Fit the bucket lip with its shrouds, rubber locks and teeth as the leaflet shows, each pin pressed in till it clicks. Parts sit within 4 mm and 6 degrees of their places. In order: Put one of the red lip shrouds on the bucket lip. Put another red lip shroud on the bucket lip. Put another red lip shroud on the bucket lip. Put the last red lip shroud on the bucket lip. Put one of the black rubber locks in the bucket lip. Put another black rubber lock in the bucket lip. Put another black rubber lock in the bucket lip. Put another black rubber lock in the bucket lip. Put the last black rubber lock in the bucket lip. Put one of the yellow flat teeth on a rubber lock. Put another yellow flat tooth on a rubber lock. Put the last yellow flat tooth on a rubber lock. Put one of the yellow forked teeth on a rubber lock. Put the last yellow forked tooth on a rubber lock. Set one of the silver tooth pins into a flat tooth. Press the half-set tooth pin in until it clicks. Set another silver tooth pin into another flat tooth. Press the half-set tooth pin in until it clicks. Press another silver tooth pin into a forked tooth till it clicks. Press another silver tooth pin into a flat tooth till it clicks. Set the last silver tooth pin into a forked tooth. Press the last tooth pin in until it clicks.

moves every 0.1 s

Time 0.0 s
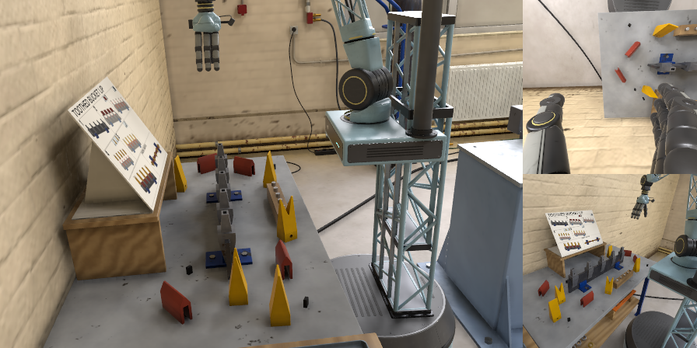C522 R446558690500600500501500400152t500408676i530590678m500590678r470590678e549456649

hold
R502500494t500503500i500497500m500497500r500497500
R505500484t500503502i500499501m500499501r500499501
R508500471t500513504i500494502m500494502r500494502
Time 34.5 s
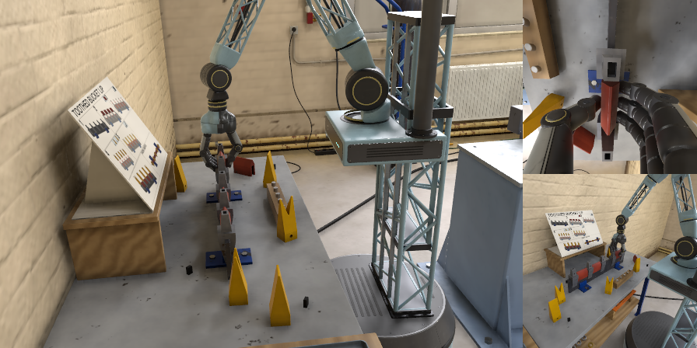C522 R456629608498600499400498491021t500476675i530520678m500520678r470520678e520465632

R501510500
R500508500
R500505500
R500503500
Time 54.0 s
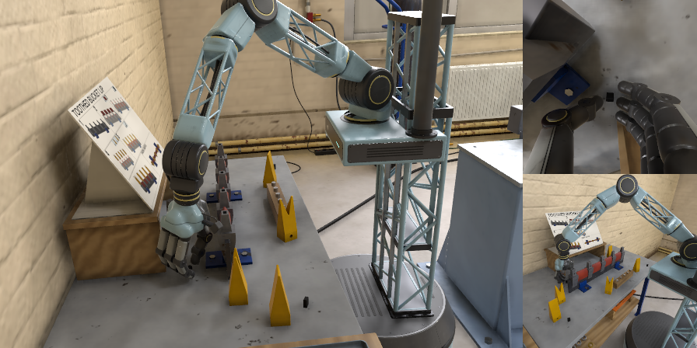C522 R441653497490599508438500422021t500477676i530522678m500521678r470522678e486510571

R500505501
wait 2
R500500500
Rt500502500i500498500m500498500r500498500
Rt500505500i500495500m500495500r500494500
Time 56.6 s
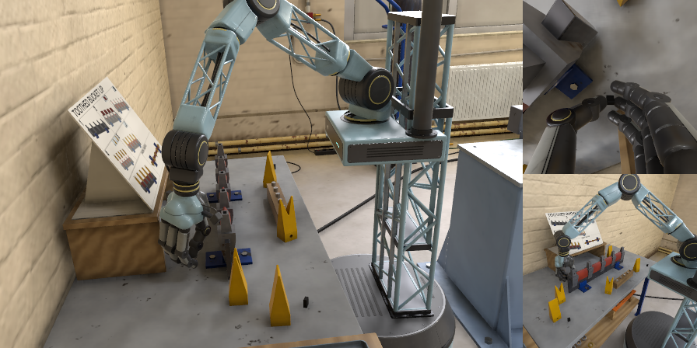C522 R442645497490599508438500422010t500483675i530509677m500517679r470507678e488506573

R501480500
R501480500e503491508
R501479501
R501478500
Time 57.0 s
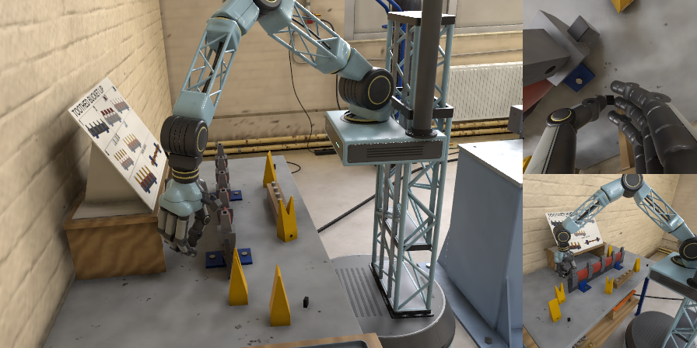C522 R442637497490599507438500422010t500483675i530509677m500517679r470507678e490502576

R502478500
R502479501500501500500
R502479501
R502479501
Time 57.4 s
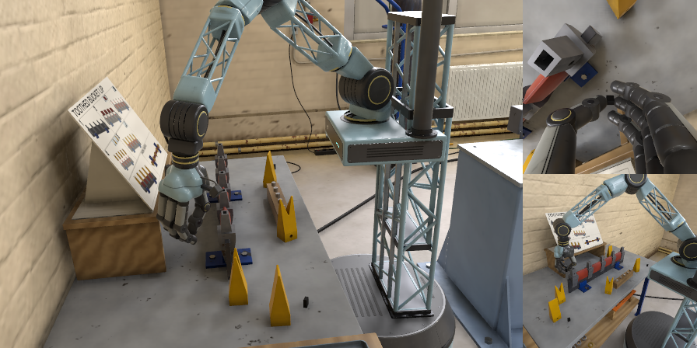C522 R443629497490599507437499422010t500483675i530509677m500517679r470507678e493497578

R502479500
R501480500
R502482500
R501484500
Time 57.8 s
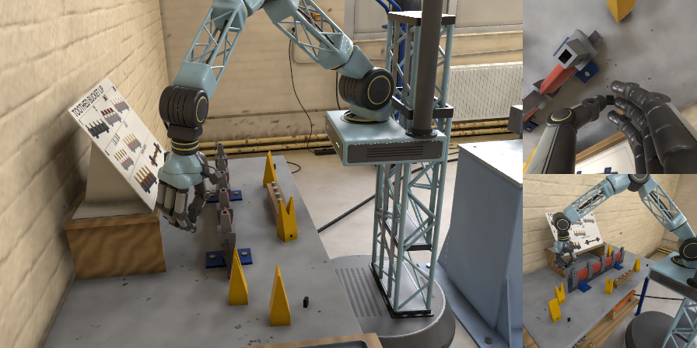C522 R443622497490599507437499422010t500483675i530509677m500517679r470507678e495494580

R501485500
R500487500
R501488500500499500500
R504490500500496500500
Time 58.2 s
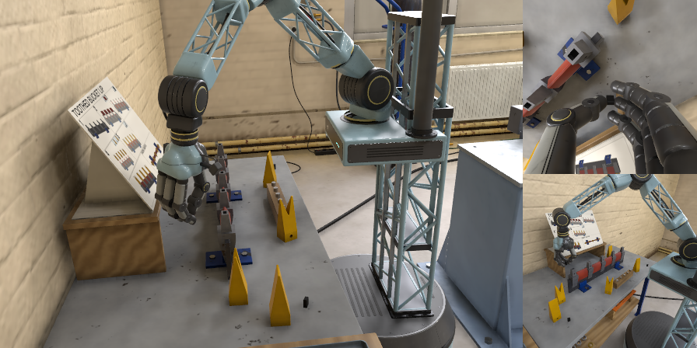C522 R444616497490599507438499422010t500483675i530509677m500517679r470507678e497491581

R508491500500492499500
R513491500500488499500
R515489500499484499500
R518488499499482500500e504490514
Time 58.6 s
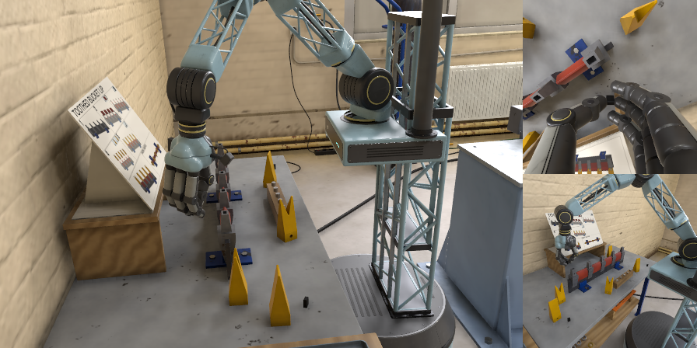C522 R449612497490599505453499412010t500483675i530509677m500517679r470507678e499488584

R520487499499480500500
R522489499500480500500
R522489499499480500500
R522489499499480500500
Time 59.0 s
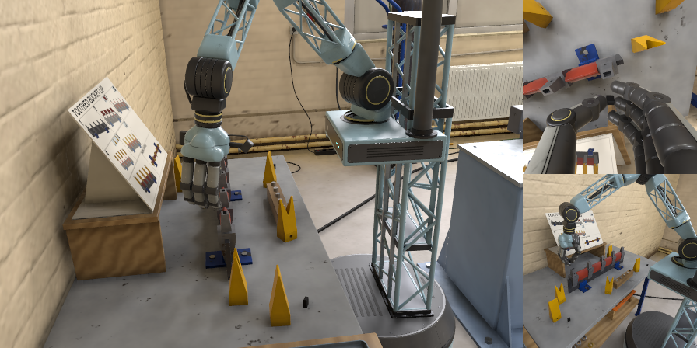C522 R458607496488599501479498402010t500483675i530509677m500517679r470507678e501484589

R521489499499480500500
R520491499500482500500
R517492499500484500500
R513494500500488500500
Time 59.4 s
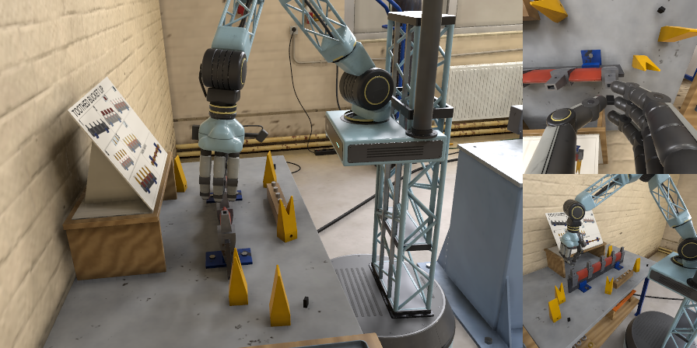C522 R465604496488599497504498400010t500483675i530509677m500517679r470507678e504480593

R509495500500491500500
hold
R502499500
hold
R500500500500500500500
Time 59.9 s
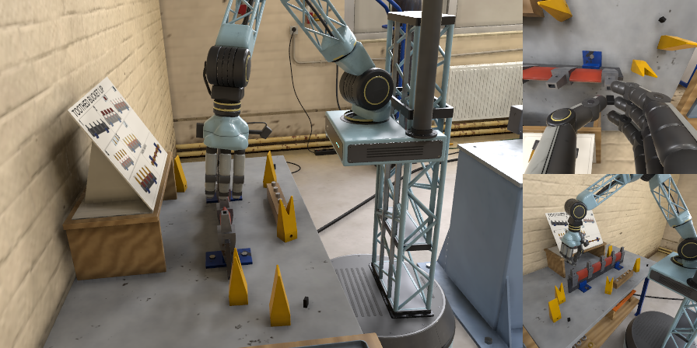C522 R467603496488599497509498400010t500483675i530509677m500517679r470507678e505479595

hold
R500501500
R500503501499500500500
R500505501498500499500
R500506501
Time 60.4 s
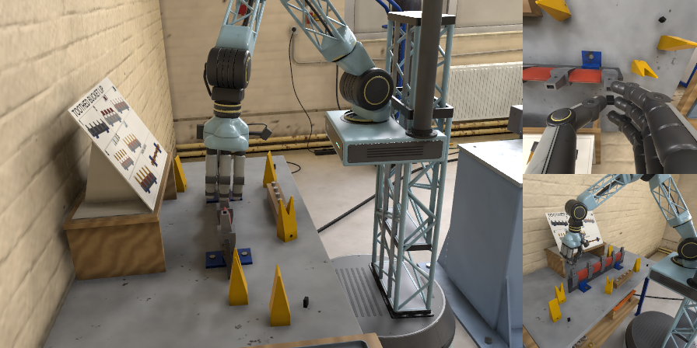C522 R467604495488599496510497401010t500483675i530509677m500517679r470507678e504479595

R500506501498500499500
R501506500
R500506500498500499500
R500506500
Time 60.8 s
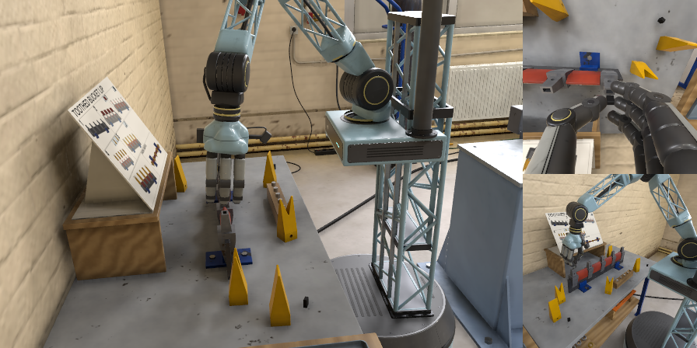C522 R467607496489599493510494401010t500483675i530509677m500517679r470507678e503480596

R500506501498499499500
R500506501
R500506501
R500507500
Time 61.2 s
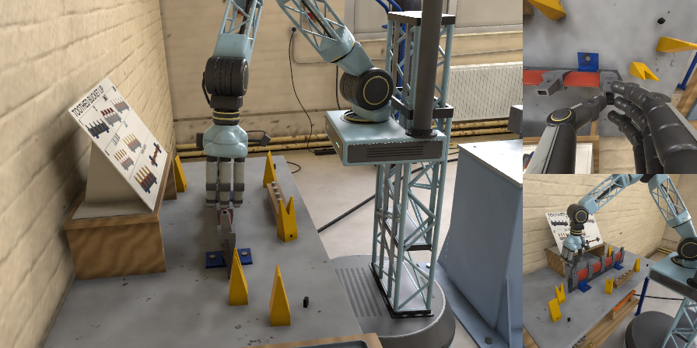C522 R467609496490599492510493401010t500483675i530509677m500517679r470507678e502481596

R500506500
R500505500
R500503500
R500502500
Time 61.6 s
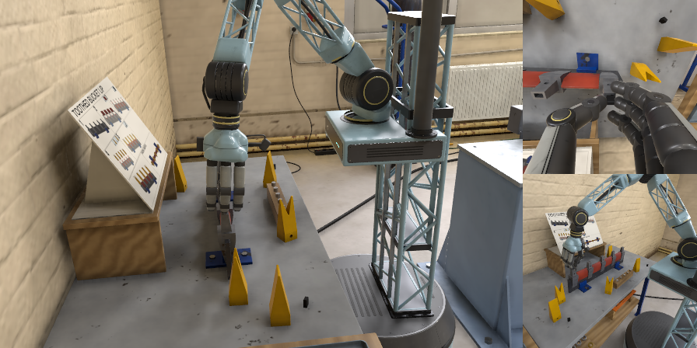C522 R467611496490599492510493401010t500483675i530509677m500517679r470507678e501482595

R500501500
R500502500
R501502500
R500503500
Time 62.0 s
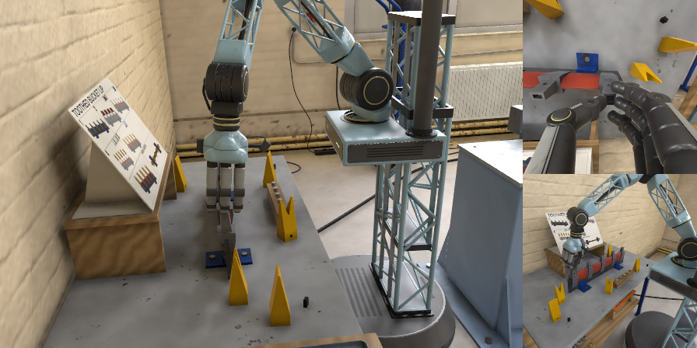C522 R467612496490599492510493401010t500483675i530509677m500517679r470507678e501482595

R500504500
R500505500
hold
R500502501
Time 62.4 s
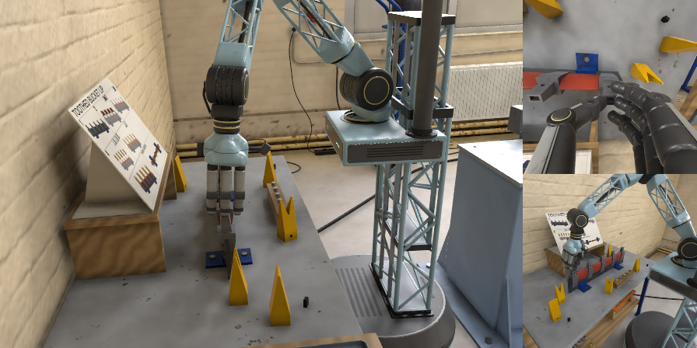C522 R467614496490599492510493401010t500483675i530509677m500517679r470507678e500483594

R500500500
hold
hold
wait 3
Rt500501500m500496499
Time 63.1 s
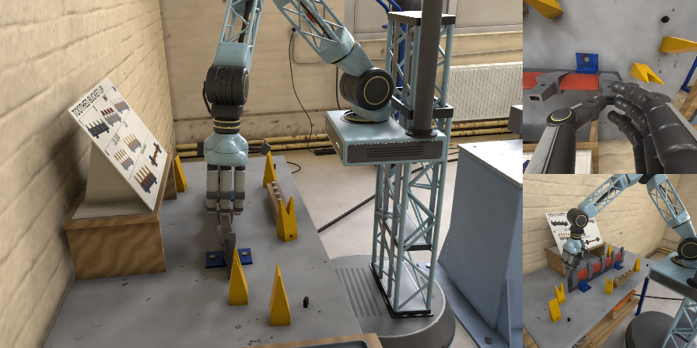C522 R467614496490599492510493401010t500483675i530509677m500517679r470507678e500483594

Rm500499500
Rt500499500m500501500
R500500501i500501500r500501500
Rt500499500i500502500m500501500r500502500
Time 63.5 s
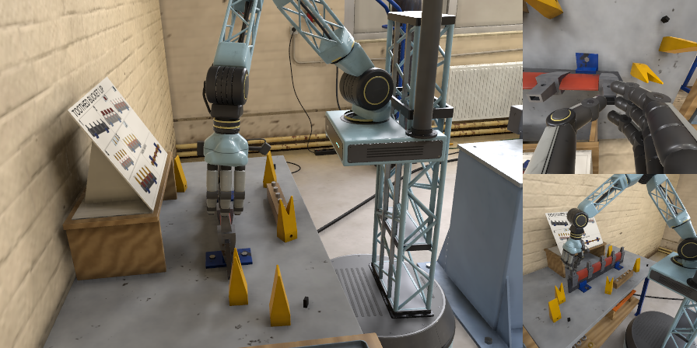C522 R467614496490599492510493401012t500482676i530510677m500518679r470507678e500482594

Rt500498500m500501500
Rt500496500i500504500m500503500r500504500
Rt500492500i500509500m500506499r500509500
Rt500494500i500509500m500504499r500512500
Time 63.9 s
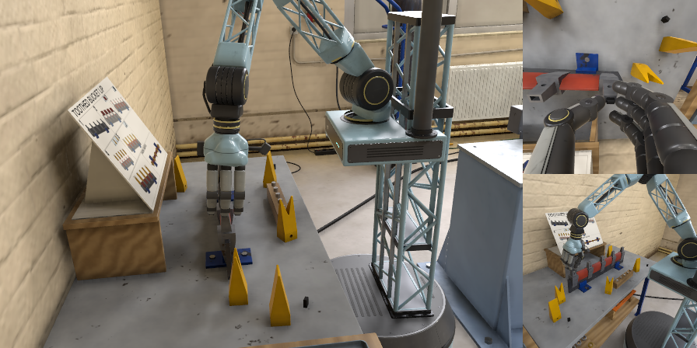C522 R467614496490599492510493401019t500479676i530514677m500521679r470512678e500482595

Rt500497500i500507501m500501500
Rt500501500m500499500
Rt500501500
hold
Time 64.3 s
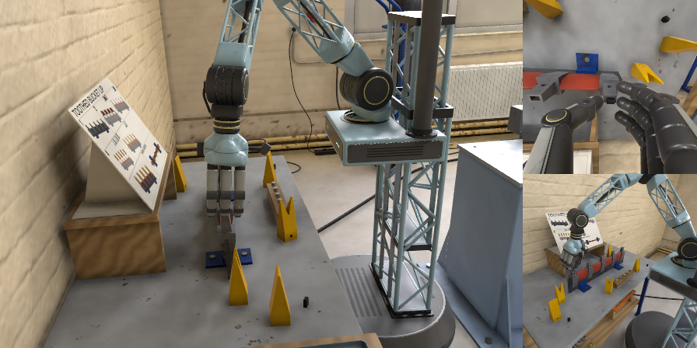C522 R467614496490599492510493401023t500476676i530521678m500522678r470521678e500482595

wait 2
R500498500
R500494500e500494500
R500490500e500490500
R500486500e499486500
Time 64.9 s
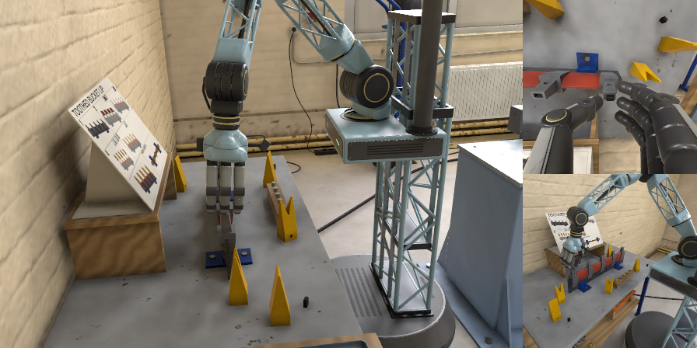C522 R467611496490599492510493401023t500476676i530521678m500522678r470521678e501480595

R501484500e500484500
R500480500e500480501
R501477500e501477501
R500473500e501475502
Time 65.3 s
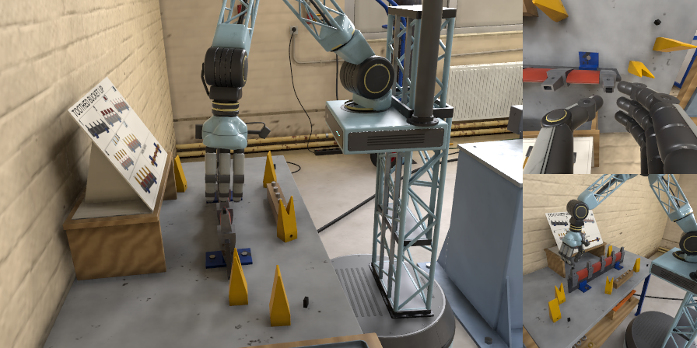C522 R467603496490599492510493401023t500476676i530521678m500522678r470521678e501473595

R500473500e502475502
R500474500e501476501
R500477501e500477500
R500476500e500476501
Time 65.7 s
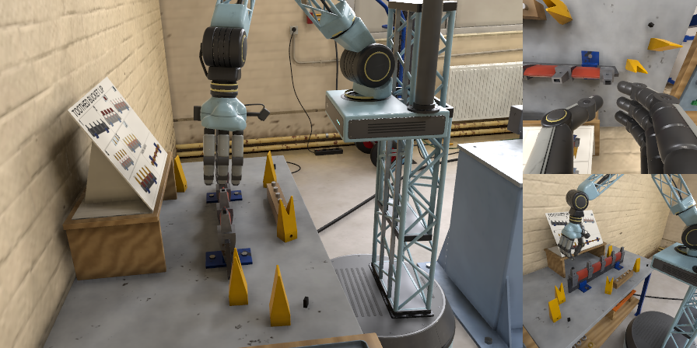C522 R467592496490599492510493401023t500476676i530521678m500522678r470521678e501463595

R500477501e500477500
R500477500e500477500
R500479500e500477500
R500477500e500477500
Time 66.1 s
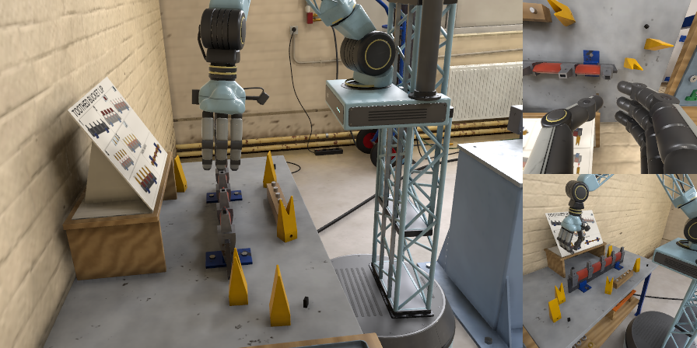C522 R467583496490599492510493401023t500476676i530521678m500522678r470521678e501454595

R500476500e500477501
R500476500e500477501
R500478500e500478500
R500479500e500478500
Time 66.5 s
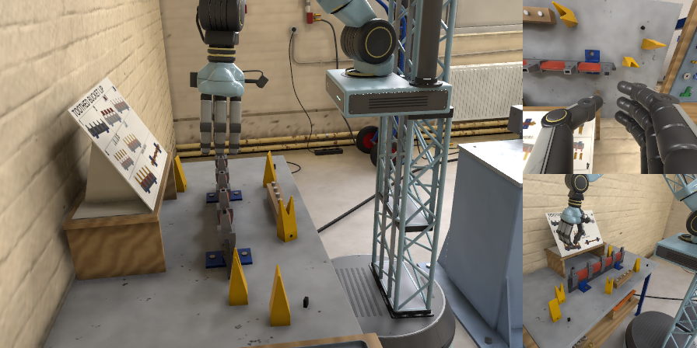C522 R467574496490599492510493401023t500476676i530521678m500522678r470521678e501445595

R500479500e500478500
R500477501e500477501
R500477501e500477501
R500477500e500477500
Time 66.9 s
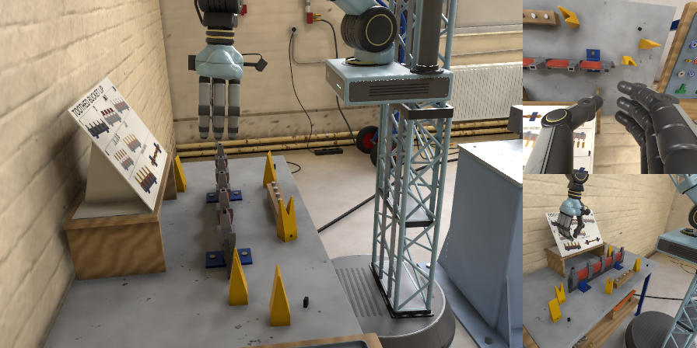C522 R467565496490599492510493401023t500476676i530521678m500522678r470521678e501436595

R500477500e500477500
R500477500e500477500
R500478500e500477500
R500477500e500477500
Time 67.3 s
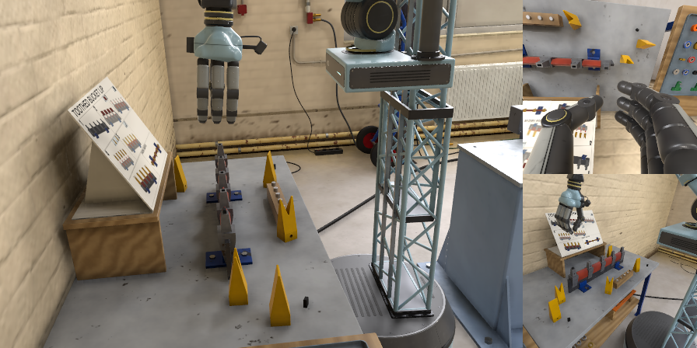C522 R467556496490599492510493401023t500476676i530521678m500522678r470521678e501427595

R500476500e501476501
R500477500e500477501
R501478501e500477500
R500478500e500477500
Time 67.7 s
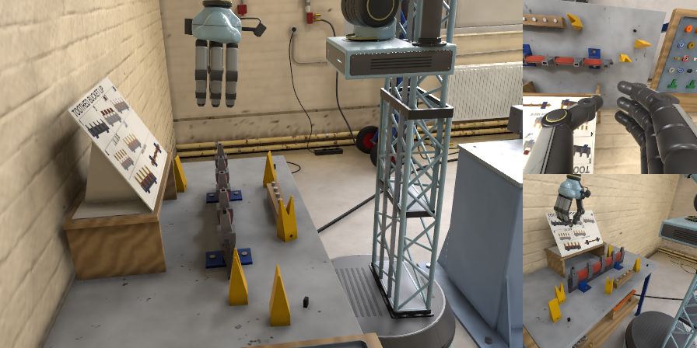C522 R467547496490599492510493401023t500476676i530521678m500522678r470521678e501418595

R500477500e500477500
R500476500e500477501
R500477501e500477501
R500478501e500477500
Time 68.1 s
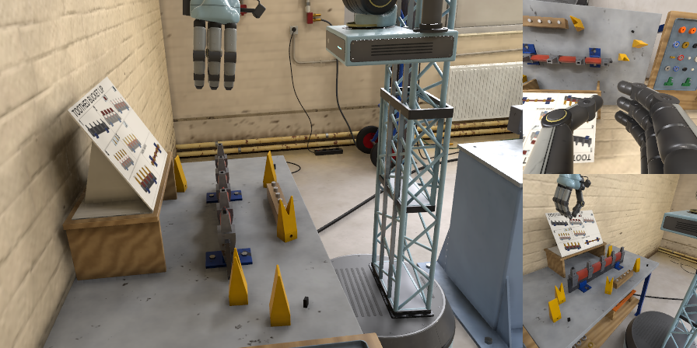C522 R467538496490599492510493401023t500476676i530521678m500522678r470521678e501409595

R500478500e500477500
R500477500e500477500
R500476500e500477501
R500477500e500477501
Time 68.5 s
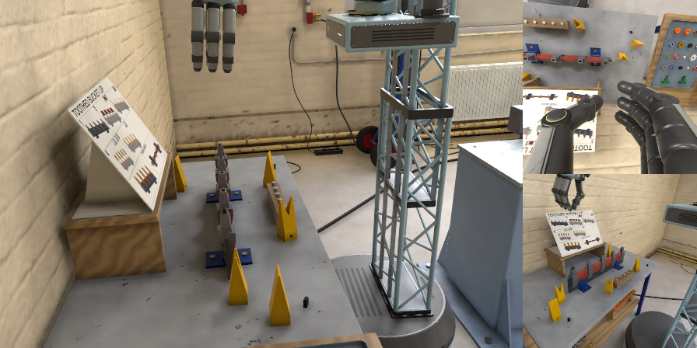C522 R467529496490599492510493401023t500476676i530521678m500522678r470521678e501400595

R500479500e500478500
R500483500e499479499
R501487500e498483499
R501490501e499488500
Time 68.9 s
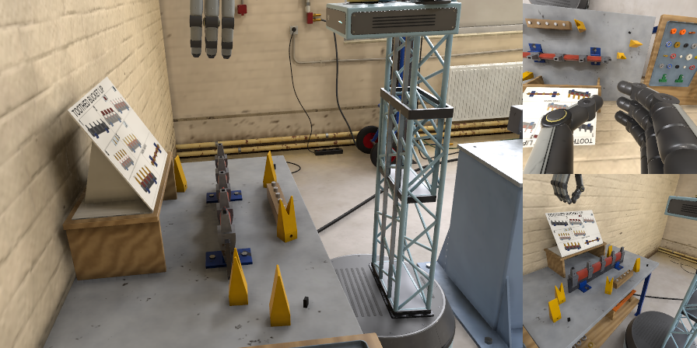C522 R467523495490599492510493401023t500476676i530521678m500522678r470521678e500392595

R500494501e500494501
Re501498501
R500499500
hold
hold
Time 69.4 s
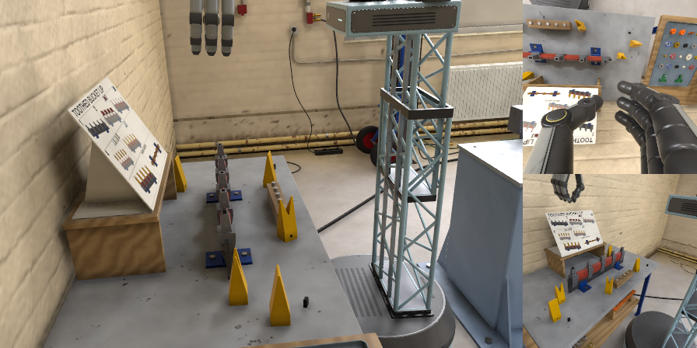C522 R467522496490599492510493401023t500476676i530521678m500522678r470521678e501390595

hold
R503507498
R506516495t500504499i500498499m500498499r500499500
R510528492t500501500i500499500m500498500
R512535490t500502500i500498500m500498500
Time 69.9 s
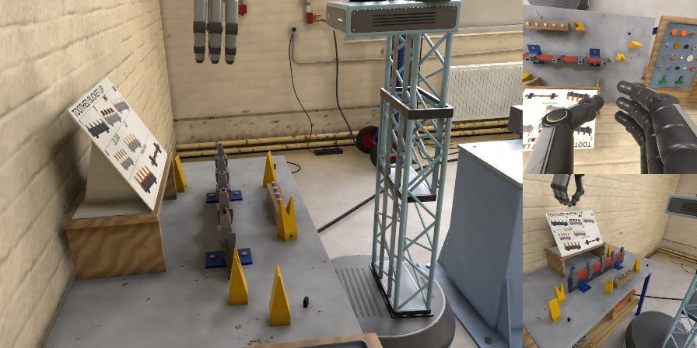C522 R469527494490599492510493401020t500478675i530520678m500521678r470520678e499393591

R516544487t500506498i500496499m500496499r500497499
R519550485t500501500i500499500m500499500r500500501
R520554484500499500500i500501500
R520555484500497500500t500498501r500501501e491528465
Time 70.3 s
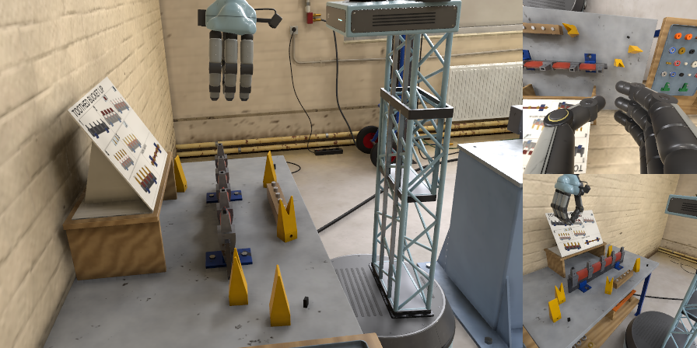C522 R476547488491599492511493401016t500480675i530518678m500519678r470520678e497401578

R520555484501491500500t500498501e489532466
R520555484501485500500e489536467
R520555483502481501500e490539468
R520554483502480501500e491541469
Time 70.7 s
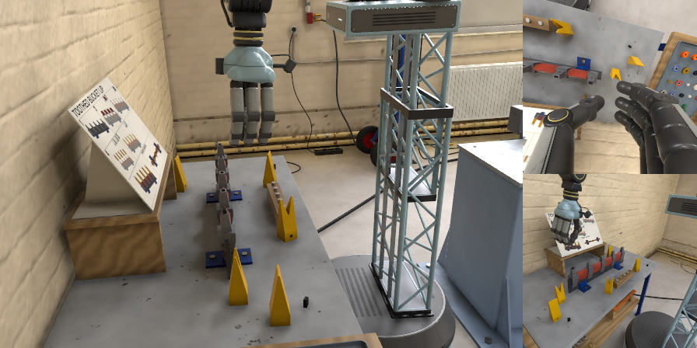C522 R484569481492599493528495404017t500479676i530519678m500519678r470520679e492416565

R520554484502480500500
R520555484502480500500
R519555484502480500500
R520554483502480500500
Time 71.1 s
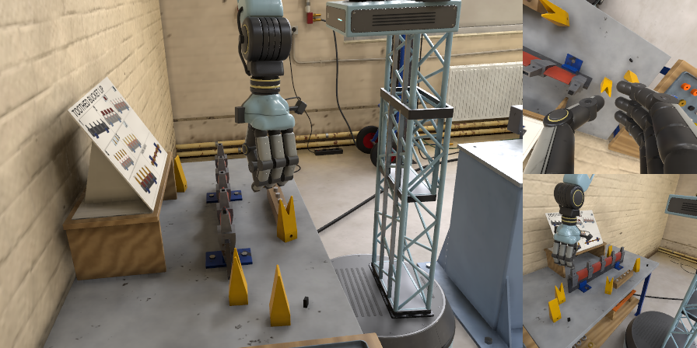C522 R492591475494600495553499415017t500478676i530519678m500519678r470520679e490434552

R520554483502480499500
R520555484501480499500
R519555484501480499500e501553477
R519554484501481500500e503554479
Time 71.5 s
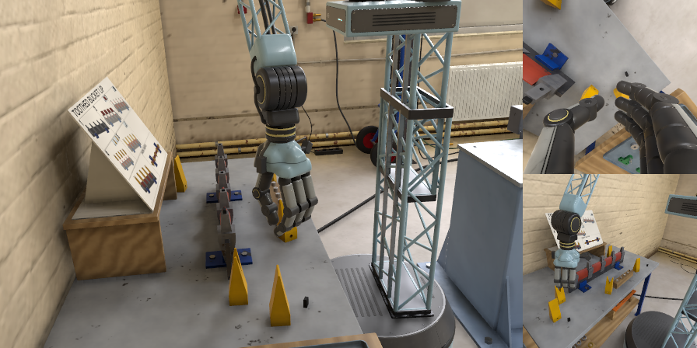C522 R499613468497600497574500433017t500478676i530519678m500519678r470520679e490455542

R520554483501481500500
R519553484501481499500
R517548485501482499500
R514541488500485499500
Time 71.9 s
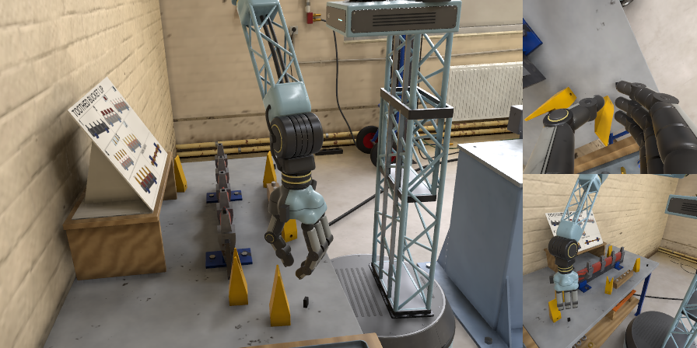C522 R507635462499600500589501455017t500478676i530519678m500519678r470520679e492477535

R511531491499489500500
R508522494499492500500
R504511496
R502504498500498500500
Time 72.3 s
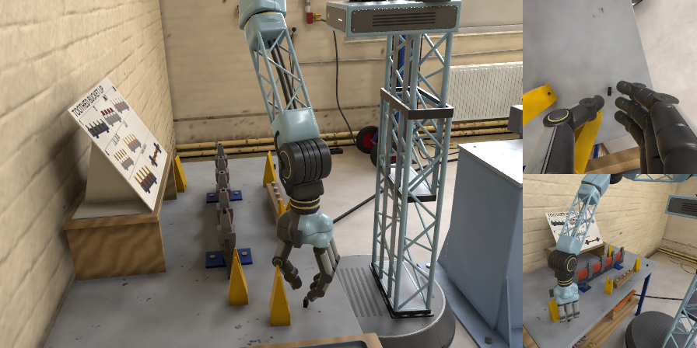C522 R511645459500600500594500466017t500478676i530519678m500519678r470520679e495487532

hold
R500499501
hold
R499502501
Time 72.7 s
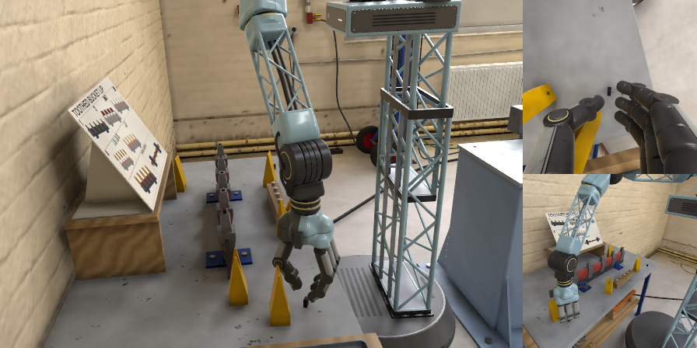C522 R511645459500600500594500466017t500478676i530519678m500519678r470520679e495487532

R499508501500502500500
R500513501
R500517501500502500500
R499517501e501516501
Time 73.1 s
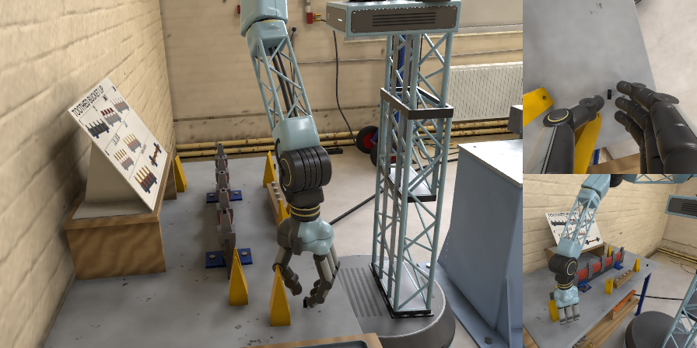C522 R511649459500600500593500464017t500478676i530519678m500519678r470520679e496491532

R499515501499501500500
R499509500
R500504500
hold
